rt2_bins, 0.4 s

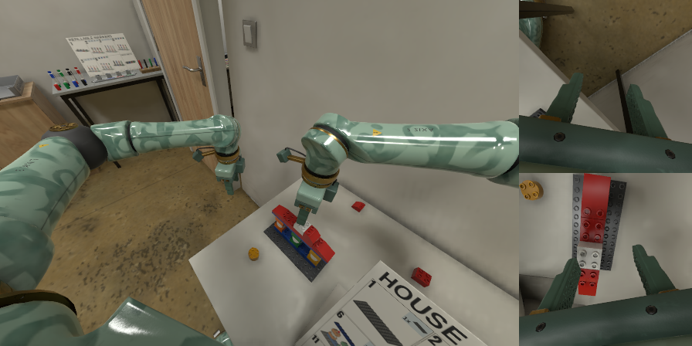R 443 -7 921, 0 0 -100, 99 -16 0, 62. L 508 236 854, 1 0 -100, 99 16 1, 52. Base. Camera 174 26 1301, 66 23 -71, 32 -95 0

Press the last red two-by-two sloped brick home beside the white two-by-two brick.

0 128 128 128 128 128 128 112 128 128 128 128 128 128 135 125 128 156
